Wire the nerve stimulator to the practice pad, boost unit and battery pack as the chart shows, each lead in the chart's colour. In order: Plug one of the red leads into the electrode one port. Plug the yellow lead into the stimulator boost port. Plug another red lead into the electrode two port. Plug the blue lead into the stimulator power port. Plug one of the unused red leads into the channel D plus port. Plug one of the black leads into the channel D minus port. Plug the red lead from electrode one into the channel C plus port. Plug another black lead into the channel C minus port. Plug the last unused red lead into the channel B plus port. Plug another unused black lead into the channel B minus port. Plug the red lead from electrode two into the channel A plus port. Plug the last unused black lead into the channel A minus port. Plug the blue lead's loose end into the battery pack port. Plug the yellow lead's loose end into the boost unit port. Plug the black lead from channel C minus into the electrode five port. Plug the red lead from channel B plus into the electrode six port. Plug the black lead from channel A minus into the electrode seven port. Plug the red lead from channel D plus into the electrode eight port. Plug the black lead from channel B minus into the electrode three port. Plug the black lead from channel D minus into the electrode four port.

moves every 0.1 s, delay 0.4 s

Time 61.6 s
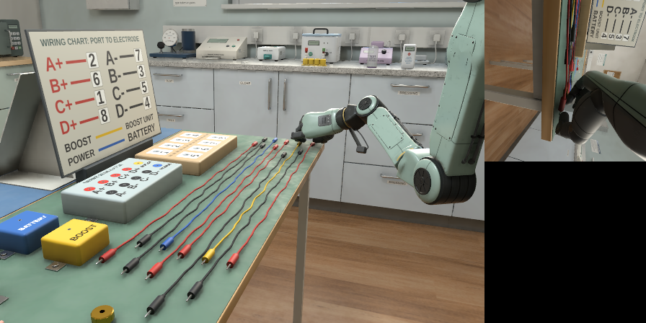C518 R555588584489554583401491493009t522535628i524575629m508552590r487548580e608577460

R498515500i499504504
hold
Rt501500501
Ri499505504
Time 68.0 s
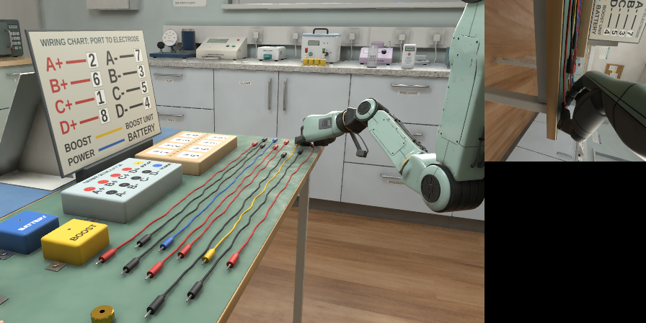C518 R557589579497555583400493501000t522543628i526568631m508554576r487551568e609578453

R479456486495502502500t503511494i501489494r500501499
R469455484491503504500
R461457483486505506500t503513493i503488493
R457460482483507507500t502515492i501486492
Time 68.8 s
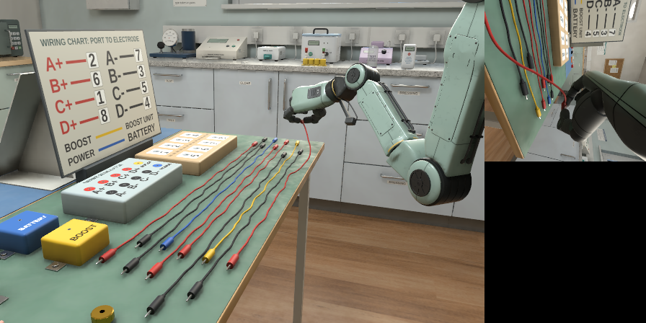C518 R542564569498569573401487509000t523543629i528567631m508554575r487552567e601576466

R446491479479507509500
R445495478479508509500
R445498479479508509500
R445500479480507510500
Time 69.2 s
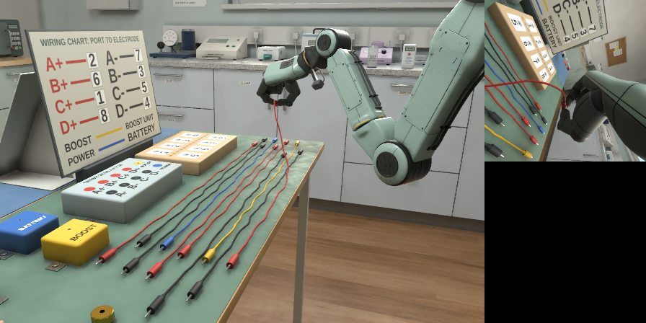C518 R517552558495588547406481528000t522542629i525567631m508554575r487552567e585569481

R446502479480507510500
R446504479480508510500
R446507479479508510500
R446511479479508510500
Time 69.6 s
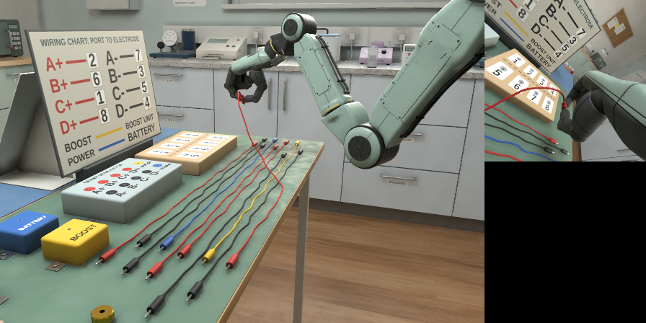C518 R495550548489597521412481543000t522542629i525567631m508554575r487552567e571563486

R447514479479508510500
R449519480479508510500
R453524482481508510500
R461531484487506508500
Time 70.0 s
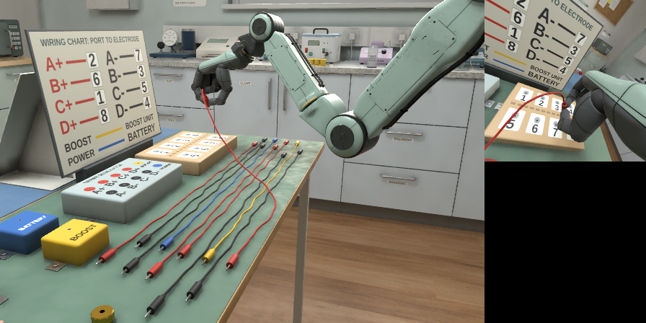C518 R468553536476596488421488561000t522542629i525567631m508554575r487552567e561557486

R471537488492504505500
R485536493
R496529499
R501517501
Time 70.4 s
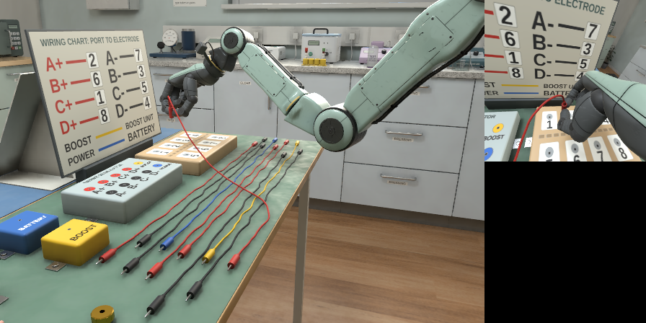C518 R447562527463586466429498571000t522542629i525567631m508554575r487552567e556555484

Rt503514492i502488494
Rt503510494i502492496m500500499
Rt502509495i501493497
hold
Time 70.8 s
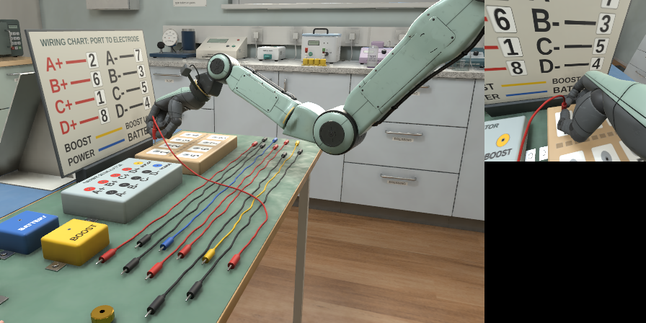C518 R443574525461585464430499572000t522542629i525567631m508554575r487552567e558557482

Rm500500501
hold
hold
R501505500
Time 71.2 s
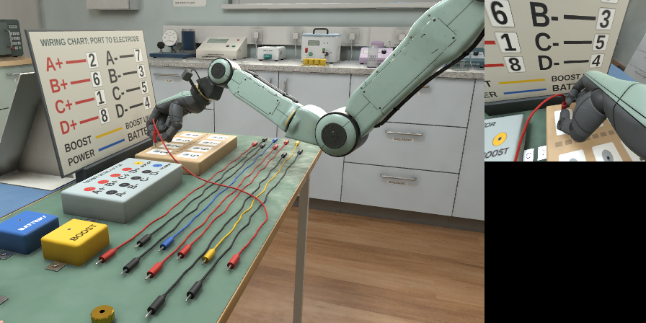C518 R443574525460585464431498572000t522542629i524567631m508554574r487552567e558557482

R501508500501501500500
R501507500
R500504500
R500504500
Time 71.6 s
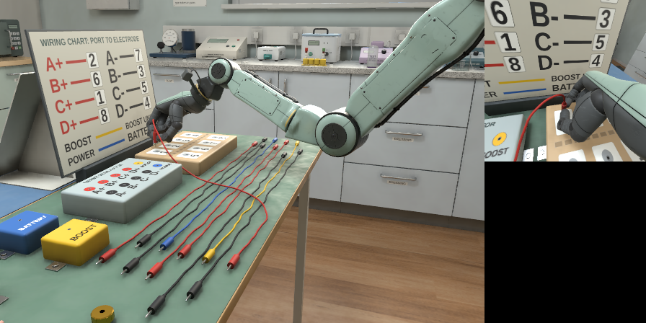C518 R443574525460585464431498572000t522542629i524567631m508554575r487552567e558557482

R500505500
R500505500
R500504500
hold
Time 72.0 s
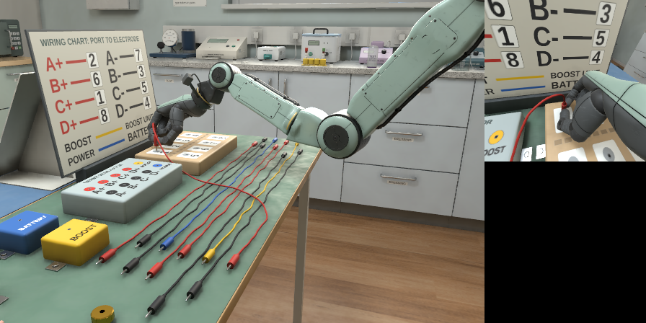C518 R443577525460585465431497573000t522542629i524567631m508554575r487552567e559558481

hold
Rt502510494i502492495r500499501
Rt502512493i502490494
Rt502514492i502488494
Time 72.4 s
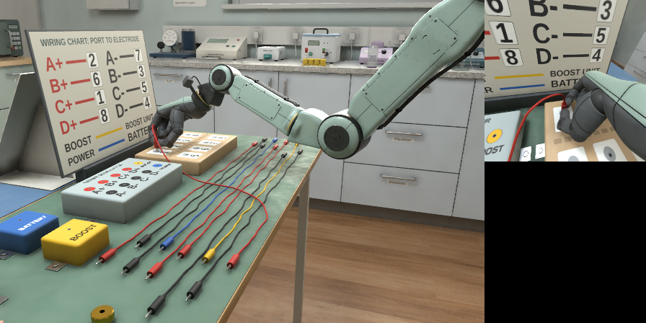C518 R443578525460585465431497573000t523542629i524567631m508554575r487552567e559558481

R499502499t501510495i501492497r500501499
Rt501509495i501493497
Rt502510495i502492496
Rt502513493i502489494r500500501
R500503500t502515492i502487493
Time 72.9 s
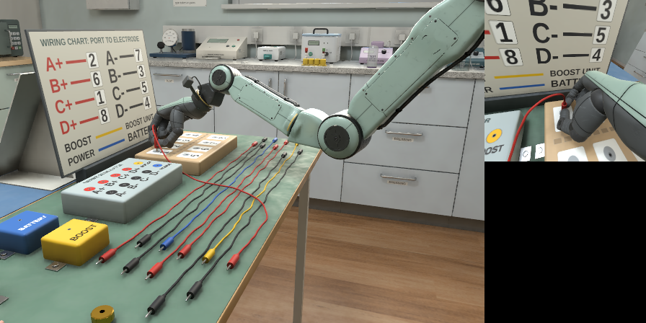C518 R443578525460585465431497573000t523543628i524567631m508554575r487552567e559558481

R500505500501500499500t503516491i503486492
R499505499t503518490i503484491
R499505499
hold
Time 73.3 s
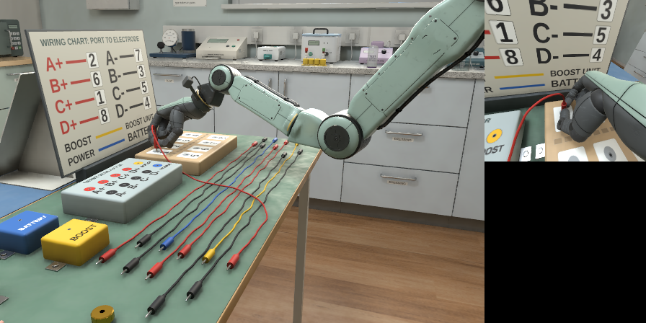C518 R443578525460585465431497573000t522543628i524567631m508554575r487552567e559558481

hold
R499505499501500499500
R499506499
R499507499501500498500
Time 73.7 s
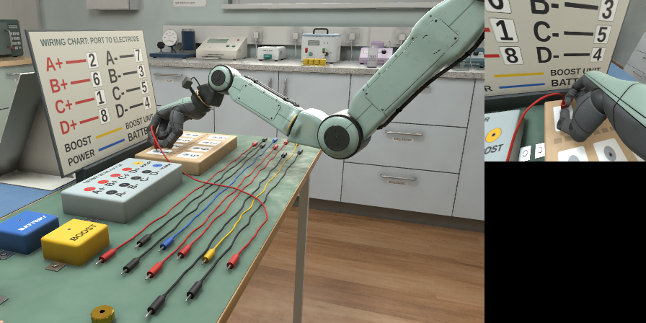C518 R444578525461585466431497573000t523543628i527567631m508554575r487552568e559558481

R499509499502500498500
R499512498503500497500
R499515498502500496500
R499517497502500496500
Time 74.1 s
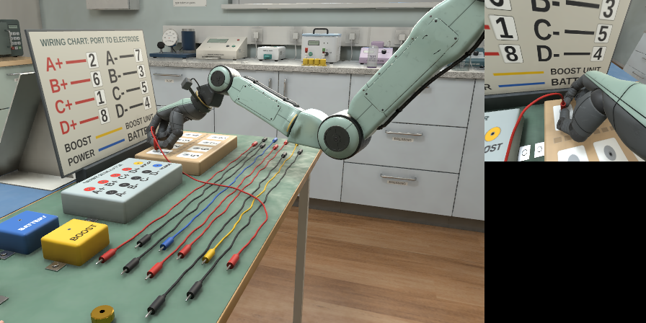C518 R444579525462586467431497573000t523543628i527567632m508554575r487552568e559558480

R499517497502500497500
R499516497t501516492i501483489
hold
hold
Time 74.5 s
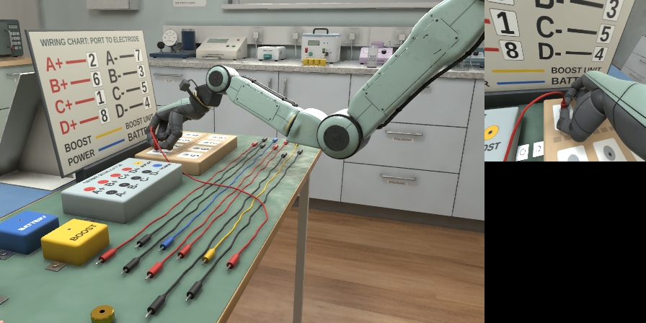C518 R444580525464589470431497573000t524543628i527567631m508554575r487552568e558558480

hold
R499511496
R500511495
R499511495
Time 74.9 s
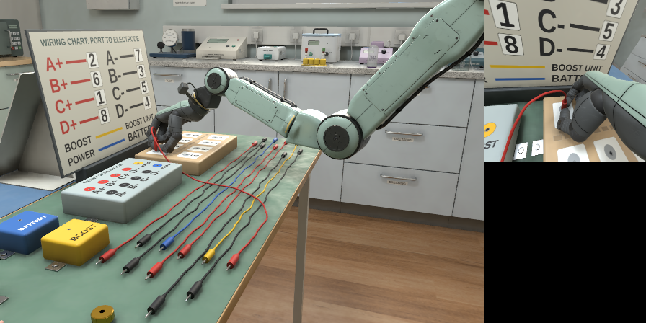C518 R444582525465589471431497573000t523543627i525566630m508554575r487552568e558558479

R497511495
R496511496
R496512498
R497512500
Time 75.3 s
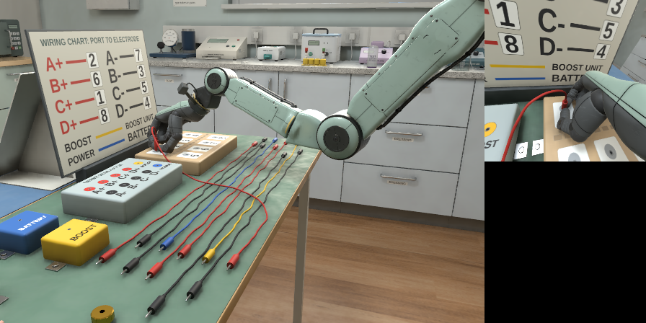C518 R444582525466589472431497573000t523543627i525567630m508554575r487552568e558558479

R499512500
R501512499
R502512497
R500512496
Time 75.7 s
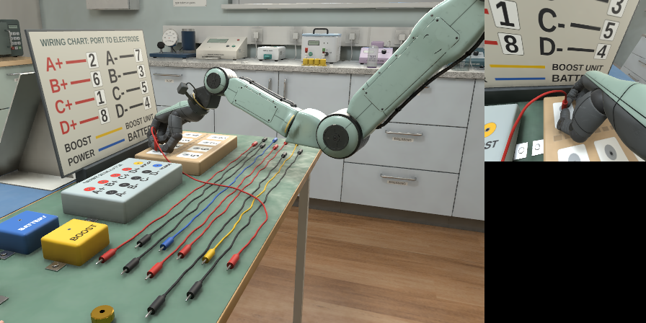C518 R444582525466589471431497572000t523542627i525566630m508554575r487552568e557557480

R499512496
hold
hold
R499507498t500508497i501491496
